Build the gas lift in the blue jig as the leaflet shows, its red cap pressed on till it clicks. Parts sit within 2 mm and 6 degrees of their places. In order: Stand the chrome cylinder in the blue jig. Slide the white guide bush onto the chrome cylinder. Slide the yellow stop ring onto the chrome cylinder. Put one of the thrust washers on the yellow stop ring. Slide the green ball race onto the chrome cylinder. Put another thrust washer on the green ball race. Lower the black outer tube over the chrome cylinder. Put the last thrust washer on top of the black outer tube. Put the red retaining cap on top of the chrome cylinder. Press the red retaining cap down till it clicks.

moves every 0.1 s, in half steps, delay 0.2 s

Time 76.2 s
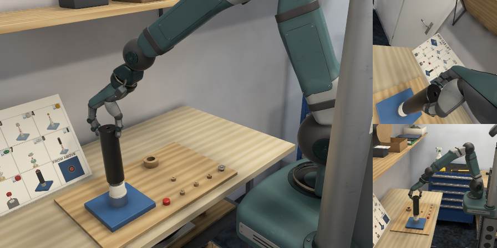C526 R443600456501600500407501537042t514517624i521574625m504575625e543505420

R500520500
R502522501
R500522500
R500520500
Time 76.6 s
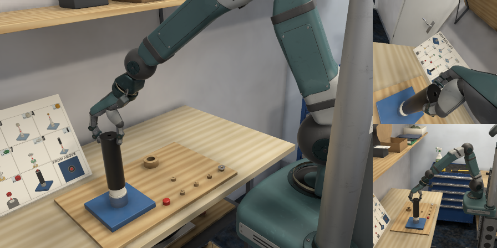C526 R443606456501600500407500537042t514517624i521574625m504575625e540506421

R501512498t504527494
R503504499
hold
hold
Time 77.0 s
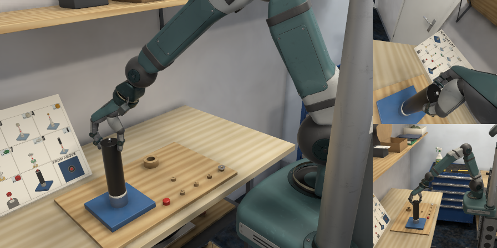C526 R443610456501600500407500537042t515517624i521574625m504574625e538507422

hold
R500500500t502523495i499485497m501492498
Rt501510499i500494499m500497499
Rt500499500i500501500m500501500
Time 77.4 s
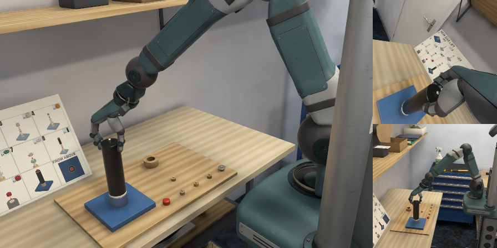C526 R443610456501600500407500537042t516517624i521574625m504574625e538507421

Rt500497500i500503500m500503500
Rt500496500i500505500m500505500
Rt500490500i500511500m500511500
Rt500492500i500509500m500509500
Rt500496500i500505500
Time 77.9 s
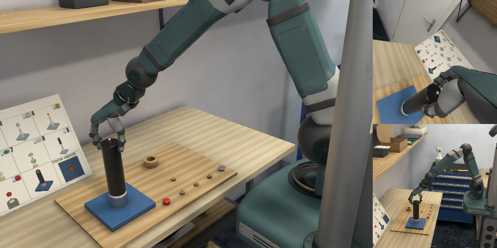C526 R443610456500600500407500537048t516514625i521578625m504577625e538507422

R502498501m500501500
R502482501
R500460500
R500448500
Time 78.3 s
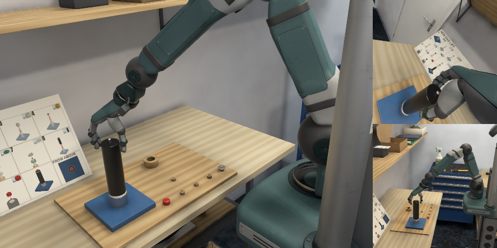C526 R443610456501600500407500537064t516507625i521586626m504586625e538507422

R500448500
R500466500t499501500
hold
hold
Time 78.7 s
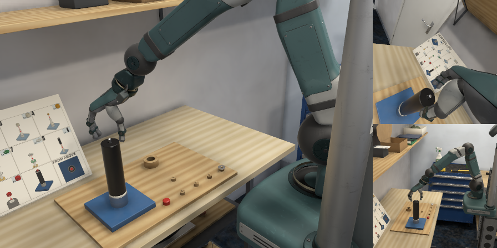C526 R443601456500600500407500537063t516507625i521586626m504586625e542505420

hold
hold
Rt500496500i498505500m500490497
Rt500489500i496512500m500473485
Rt500483499i495517499m501464467
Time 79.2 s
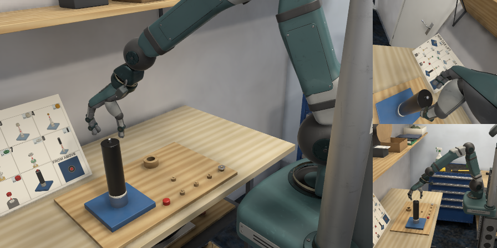C526 R443599456501600500407500537063t515508625i521586626m504585625e543505419

Rt501484498i496514498m502471457
Rm502485469
Rm501495486
Rt500498500m501498493
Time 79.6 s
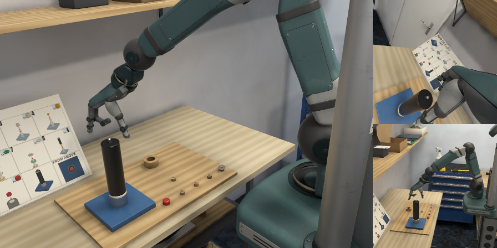C526 R443599456501600500407500537069t515491624i516604624m505546586e543505419

hold
Rm500500496
hold
hold
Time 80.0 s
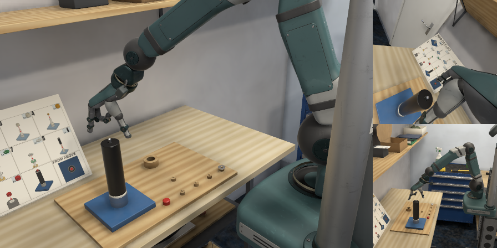C526 R443599456501600500407500537071t515488623i516604624m506543575e543505419

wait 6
R523510520500506500500t500516501i500487501
R545524541500512500500
R568538554500518500500t500514498i500488499
R581548560500520500500t500509492i500490488
R587554561500522500500t500512484i500488482
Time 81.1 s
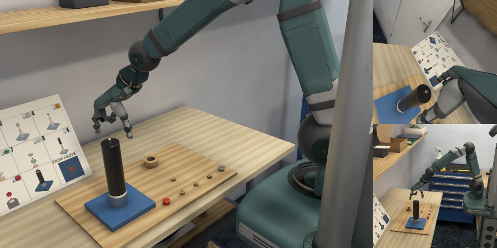C526 R447602460501600500409500540053t515500624i516593626m506544574e544504420

R588556559500522500500t500510485i500490485
R589558558501522498500t501511490i501491493
R590560556501522498500t499502499i500499500
R591562554501522498500t500507498i501493498m500500498
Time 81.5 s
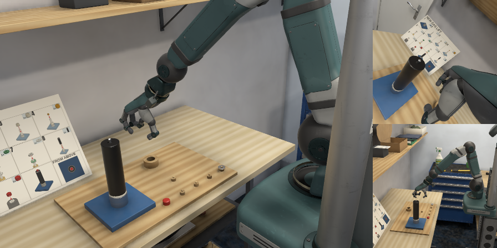C526 R464612471500600500416500554031t516514611i516578609m506544574e548504422

R592562552500524500500t500502499i500497499m500499500
R590562551500524500500t501507497i501492497m500500498
R590564551501524498500t501501499i500501500m500500501
R591564550501524498500t500502499i500497499m500501500
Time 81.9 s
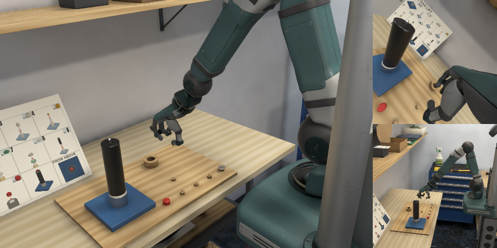C526 R481625481500600500425500567021t516521607i517571607m506543573e548505427

R594566549500526500500t500498500i499503501m500500501
R592566548502526501500m500500501
R591566547502526501500
R587562545501526498500
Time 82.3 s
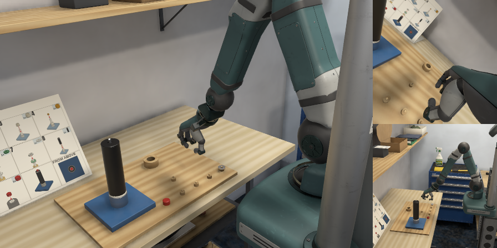C526 R499638490500600500438500579018t516523606i517569607m506544574e546508437

R581556539501524498500
R563544531501518498500
R543530521501512498500
R523516512
